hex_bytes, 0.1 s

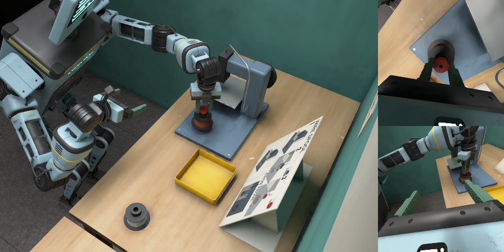R -165 898 937, 56 34 76, 80 1 -59, 110. L 102 1047 1052, -1 100 0, 99 1 11, 34. Base. Camera 1164, 3 74 68, 100 -4 0

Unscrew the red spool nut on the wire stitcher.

8008008008008008000008017FD7FC8037F9531C6C800800800
